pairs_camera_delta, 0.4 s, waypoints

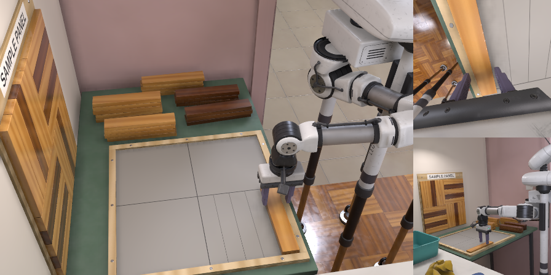R 190 168 1209, -1 74 67, -99 8 -10, 54. Base. Camera 977, 0 -75 -67

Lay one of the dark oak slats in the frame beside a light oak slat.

position x=-46 y=-106 z=+91 rotation rx=-0.5 ry=+17.9 rz=+15.9 grip=+3 | base forward=+0 left=+0 turn_left=+0.0
